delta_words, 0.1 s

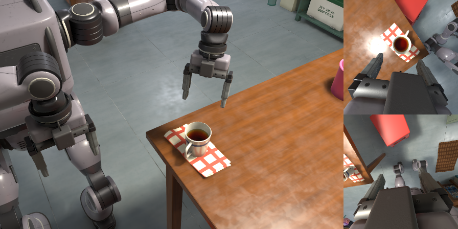R -207 512 395, 0 100 0, -86 0 -51, 94. L 91 560 636, -8 97 -24, -95 -1 30, 94. Camera 735, 0 70 71, 100 0 0

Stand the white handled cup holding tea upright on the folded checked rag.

R right 0 L right 1 up 5 away 2 tipaway 0
